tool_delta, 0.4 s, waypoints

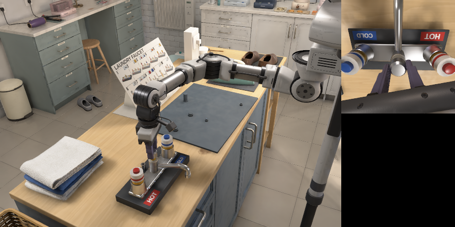R -100 701 853, 0 100 1, -26 1 -97, 33. Base. Camera 838, -3 54 84, 100 5 0

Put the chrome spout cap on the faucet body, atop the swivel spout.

R501500504500500500468 B500500500
